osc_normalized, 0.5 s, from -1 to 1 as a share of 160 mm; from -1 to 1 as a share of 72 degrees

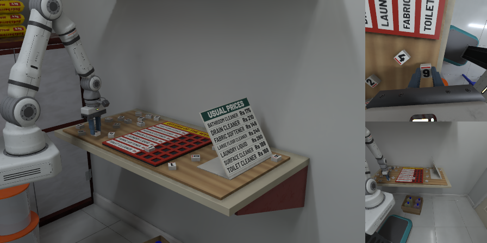R 376 122 915, 1 0 -100, -89 -45 -1, 27. Base. Camera -110 -1522 1501, 47 82 -31, 86 -50 -1

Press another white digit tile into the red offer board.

[0.449, -0.436, 0.217, 0.002, 0.000, -0.346, 0.68, 0.000, 0.000, 0.000]
